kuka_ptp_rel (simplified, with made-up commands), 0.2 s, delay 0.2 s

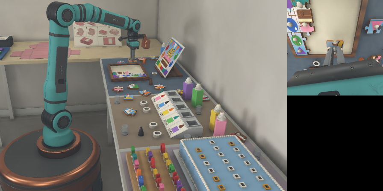R joints -12 4 104 0 72 23, 673 135 98, 0 1 -100, 18 98 1, 12. Base. Camera -400 -1533 710, 52 74 -41, 82 -57 2

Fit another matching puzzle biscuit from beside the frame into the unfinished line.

PTP_REL {A1 2.50, A2 -1.43, A3 2.90, A4 0.04, A5 -1.42, A6 -1.89}
GRIP(9.4)
